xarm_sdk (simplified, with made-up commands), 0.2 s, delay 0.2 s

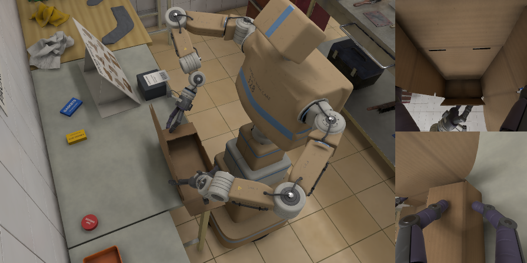R 439 -115 86, 69 40 -61, -6 -81 -59, 38, tips 0 -29 146, 0 25 146. L 429 112 53, -7 -68 -73, 100 -8 -2, 126, tips 0 97 130, 0 -96 133. Base. Camera 728 680 1189, -28 -53 -80, -91 42 5
right.set_servo_cartesian([438.9, -114.8, 86.4, -136.0, -32.0, -31.2])
right.set_gripper_position(258)
right.move_thumb(0.0, -29.4, 146.1)
right.move_index(0.0, 25.4, 146.4)
left.set_servo_cartesian([429.0, 112.2, 52.7, -178.7, 42.8, 86.4])
left.set_gripper_position(850)
left.move_thumb(0.0, 97.1, 130.1)
left.move_index(0.0, -95.9, 132.5)
base.move(0.0, 0.0, 0.0)

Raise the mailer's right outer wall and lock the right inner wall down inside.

right.set_servo_cartesian([448.4, -107.7, 73.7, -152.1, -40.7, -23.2])
right.set_gripper_position(246)
right.move_thumb(0.0, -27.9, 146.7)
right.move_index(0.0, 25.5, 146.4)
left.set_servo_cartesian([428.9, 112.6, 51.6, -178.5, 42.9, 86.4])
left.move_thumb(0.0, 95.0, 131.4)
left.move_index(0.0, -94.8, 133.9)
base.move(0.1, 0.1, 0.0)
